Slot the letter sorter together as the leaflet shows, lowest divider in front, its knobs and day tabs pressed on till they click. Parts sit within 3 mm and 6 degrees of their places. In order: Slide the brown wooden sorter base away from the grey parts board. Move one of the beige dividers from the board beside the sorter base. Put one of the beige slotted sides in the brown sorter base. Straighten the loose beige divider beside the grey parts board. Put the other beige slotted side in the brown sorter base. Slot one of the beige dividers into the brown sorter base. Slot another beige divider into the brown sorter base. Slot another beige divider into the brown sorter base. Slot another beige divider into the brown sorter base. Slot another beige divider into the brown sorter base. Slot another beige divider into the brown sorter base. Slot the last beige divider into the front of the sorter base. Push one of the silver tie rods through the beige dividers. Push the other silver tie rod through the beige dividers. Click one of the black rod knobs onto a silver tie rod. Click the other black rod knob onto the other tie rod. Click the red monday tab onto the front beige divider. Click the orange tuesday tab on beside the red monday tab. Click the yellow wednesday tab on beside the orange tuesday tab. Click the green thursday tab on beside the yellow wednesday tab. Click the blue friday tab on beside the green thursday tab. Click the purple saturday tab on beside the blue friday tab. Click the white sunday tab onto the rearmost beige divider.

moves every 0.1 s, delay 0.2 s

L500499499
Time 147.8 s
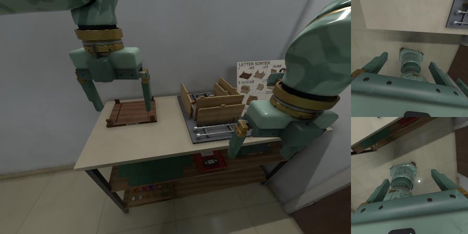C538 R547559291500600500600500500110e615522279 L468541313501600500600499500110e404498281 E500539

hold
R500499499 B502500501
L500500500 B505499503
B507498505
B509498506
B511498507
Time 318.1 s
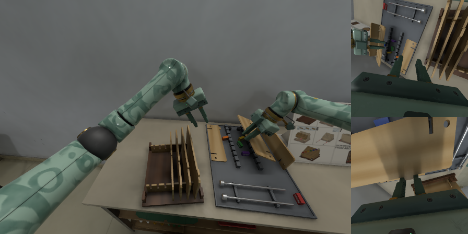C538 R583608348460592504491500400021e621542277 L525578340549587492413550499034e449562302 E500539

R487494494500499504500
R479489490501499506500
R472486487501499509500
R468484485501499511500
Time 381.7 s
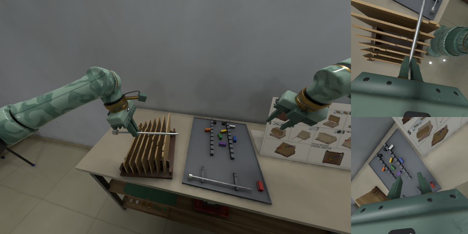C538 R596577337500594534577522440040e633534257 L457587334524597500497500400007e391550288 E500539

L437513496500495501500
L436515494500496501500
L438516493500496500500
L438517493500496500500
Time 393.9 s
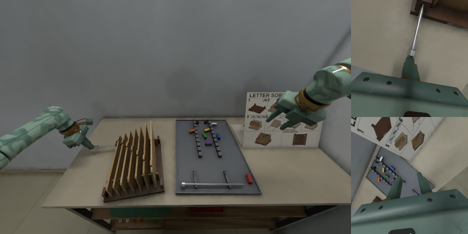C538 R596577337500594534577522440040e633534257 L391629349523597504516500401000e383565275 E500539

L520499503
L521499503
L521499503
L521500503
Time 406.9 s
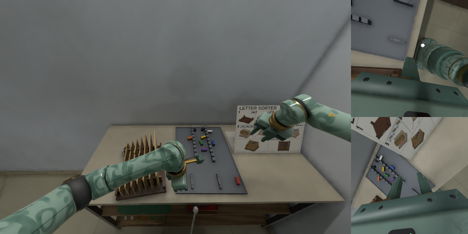C538 R594604345500594534577522440040e630549264 L509633306523597500501500400000e429595284 E500539

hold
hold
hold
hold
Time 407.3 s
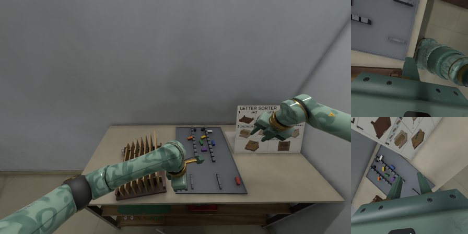C538 R594604345500594534577522440040e630549264 L509633306523597500501500400000e429595284 E500539

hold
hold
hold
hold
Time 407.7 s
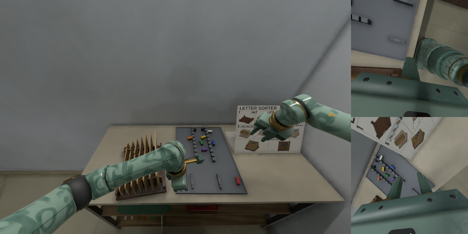C538 R594604345500594534577522440040e630549264 L509633306523597500501500400000e429595284 E500539

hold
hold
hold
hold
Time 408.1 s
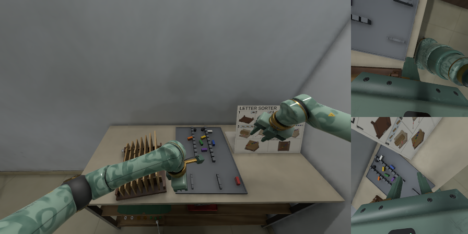C538 R594604345500594534577522440040e630549264 L509633306523597500501500400000e429595284 E500539

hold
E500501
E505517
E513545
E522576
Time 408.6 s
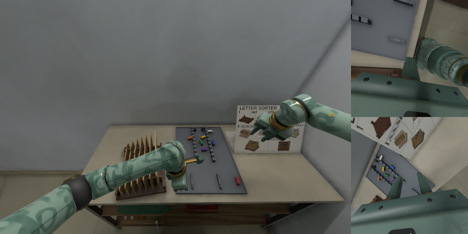C538 R594604345500594534577522440040e630549264 L509633306523597500501500400000e429595284 E500539

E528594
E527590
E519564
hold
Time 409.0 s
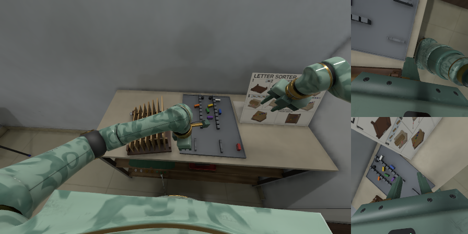C555 R604598341503594534571522433040e633543257 L516628309523597498492500400000e434589294 E505556

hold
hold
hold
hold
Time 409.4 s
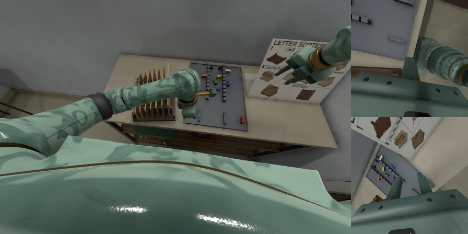C565 R609596339505594534568522430040e634541254 L519625311523597497488500401000e437587301 E508566

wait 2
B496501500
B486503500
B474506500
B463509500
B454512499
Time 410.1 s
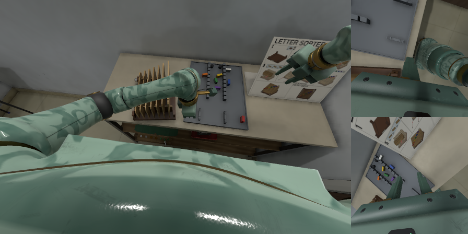C565 R609596338505594533568521430040e633541252 L519625311523597497488500401000e437587300 E508566

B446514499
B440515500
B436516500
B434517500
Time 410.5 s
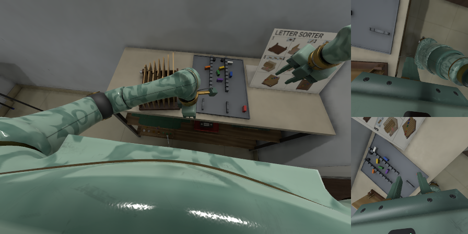C565 R609596339505594534568522430040e634541253 L519625311523597497488500401000e437587300 E508566

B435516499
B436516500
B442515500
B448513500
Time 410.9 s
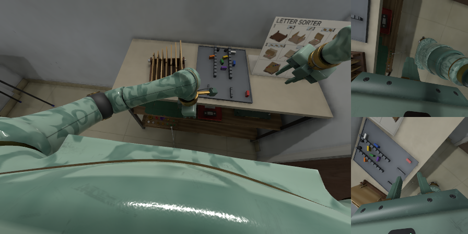C565 R609596339505594534568522430040e634541254 L519625311523597497488500401000e437587301 E508566

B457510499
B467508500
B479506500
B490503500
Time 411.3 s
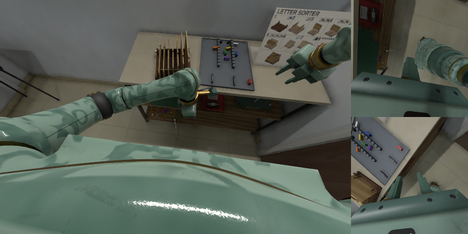C565 R609596339505594534568522430040e634541254 L520625311523597497488500401000e438587301 E508566

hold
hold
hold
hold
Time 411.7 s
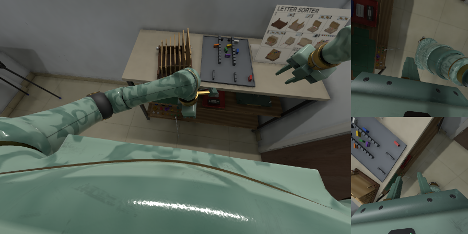C565 R609596339505594534568522430040e634541254 L520625311523597497488500401000e438587301 E508566

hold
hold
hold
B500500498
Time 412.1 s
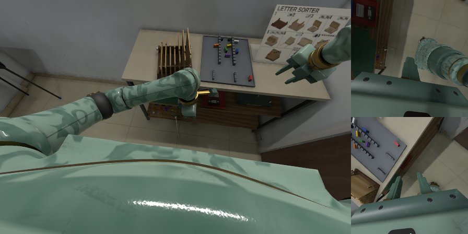C565 R609596339505594534568522430040e634541254 L519625311523597497488500401000e437587301 E508566

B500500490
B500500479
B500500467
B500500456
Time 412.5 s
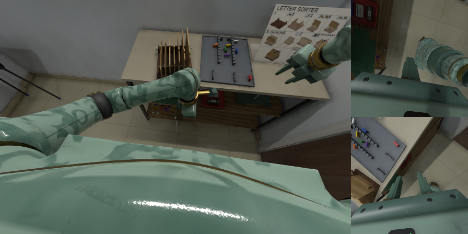C565 R609596339505594534568522430040e634541254 L519625311523597497488500401000e437587301 E508566

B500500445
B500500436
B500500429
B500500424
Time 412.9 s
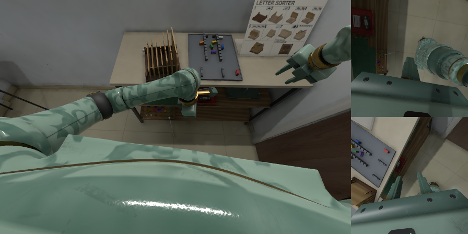C565 R609596339505594534568522430040e634541253 L519625311523597497488500401000e437587301 E508566

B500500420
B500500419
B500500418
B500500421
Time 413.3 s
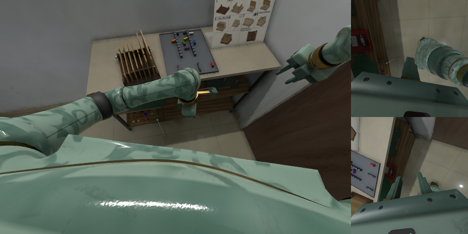C565 R609596339505594534568522430040e634541253 L519625311523597497488500401000e437587301 E508566

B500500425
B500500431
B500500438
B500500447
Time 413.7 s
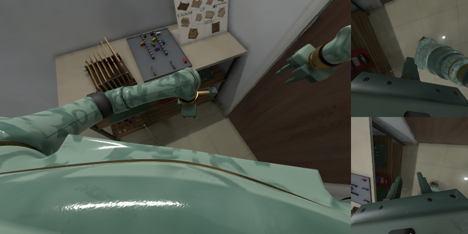C565 R609596339505594534568522430040e634541254 L519625311523597497488500401000e437587301 E508566

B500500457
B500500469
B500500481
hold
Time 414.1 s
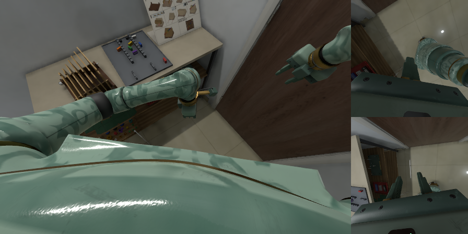C565 R609596339505594534568522430040e634541254 L519625311523597497488500401000e437587301 E508566

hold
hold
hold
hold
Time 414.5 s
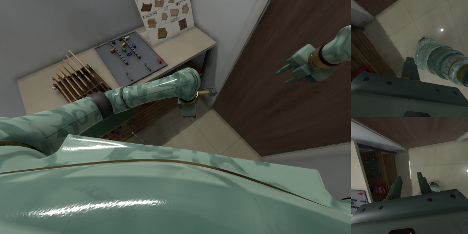C565 R609596339505594534568522430040e634541254 L519625311523597497488500401000e437587301 E508566

hold
L499503502
L497511508
L493522515500499499500
L486534523501498499500
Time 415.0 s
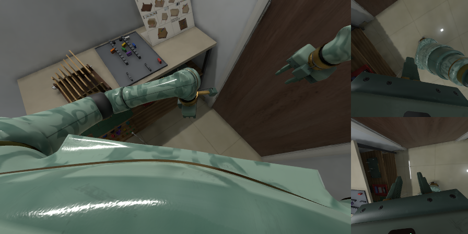C565 R609596339505594534568522430040e634541254 L519625312523597497487500401000e437587301 E508566

L477546529502499499500e486515482
L466559533504500501500e484517477
L452571532506501503500e481518473
L436579529508503506500e479517471
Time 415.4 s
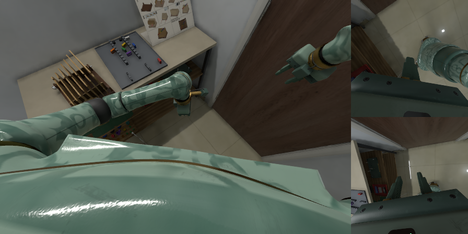C565 R609596339505594534568522430040e634541254 L514639320524597498489501401000e433591296 E508566

L420583521509507509500e477516468
L406583510510511513500e477514467
L394581497509514516500e476511466
L392572485507516518500e478509467
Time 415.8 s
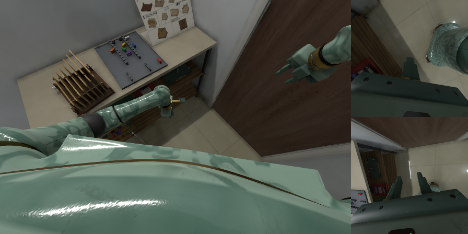C565 R609596339505594534568522430040e634541253 L489670332517598505484508402000e426598285 E508566

L395560476504518518500e480507469
L402548470502519517500e482504472
L417534469500518515500e485502477
L435523472500514512500e489501482
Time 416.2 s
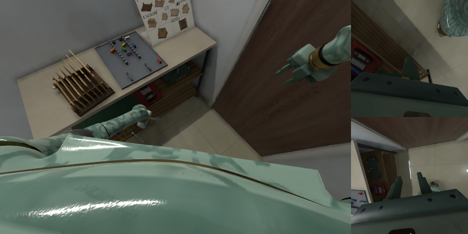C565 R609596339505594534568522430040e634541254 L447700327495599512460509409000e417601272 E508566

L457514480499510509500e493501488
L477507490e497501494
L493502497500502502500e499500498
hold
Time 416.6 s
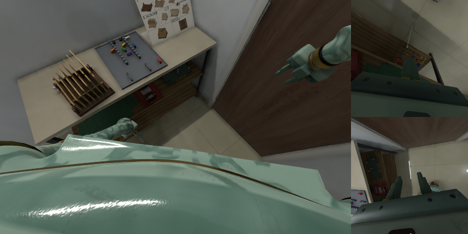C565 R609596339505594534568522430040e634541254 L419711316482597514441500419000e413602265 E508566

hold
hold
L500500500
hold
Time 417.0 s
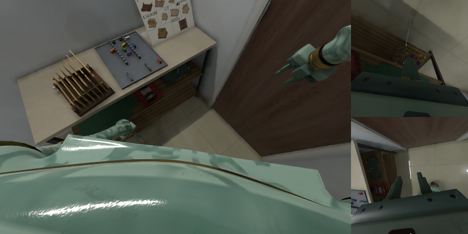C565 R609596339505594534568522430040e634541254 L417712315480597514440499420000e412602264 E508566

R500501500 L500501499
R500504500e500505500 L500504499e499504500
R500508500e501510500 L500508499e498508500
R500512499e501513500 L500511500e497512500
R500515499e501515501 L500514500e498515500
R500518500e502519501 L500518500e498519501
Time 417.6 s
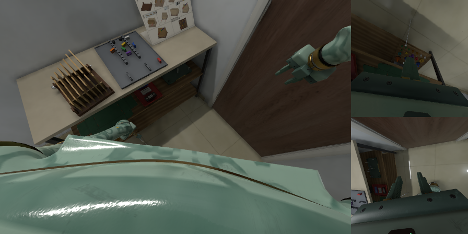C565 R609596339505594534568522430040e634541253 L417712314480597514440499420000e412602264 E508566

R500521500e502522502 L500521499e498521501
R500524500e502523501 L500524500e500522503
R500526500e502523501 L500526500e503523504
R500526499e502523502 L500525500e502523504
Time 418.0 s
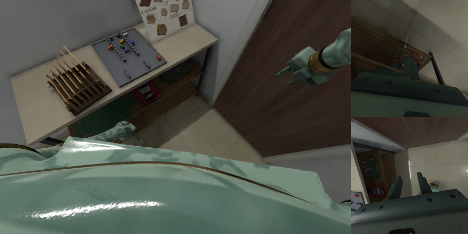C565 R609597336505594534568522430040e634541251 L417712312480597514440499420000e411602262 E508566

R500522500e502522502 L500521499499500500500e498521502
R500521500e502522502 L499521499e497521502
R500521500499500500500e502522502 L500522499e497522501
R500522500e502523502 L500522500e497522501
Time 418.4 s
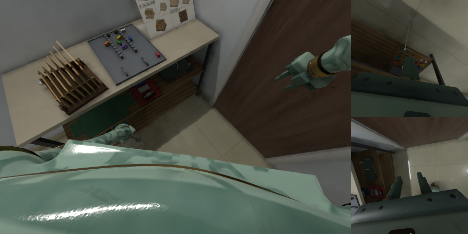C565 R608598333505594534568522430040e635542249 L416713309480597514440499420000e411602260 E508566

R500521500e502522501 L500521500e497521501
R500521499e503521501 L499520499e496521501
R500521500e503521501 L499521499e496521501
R499522500e503522501 L499523499e498522502
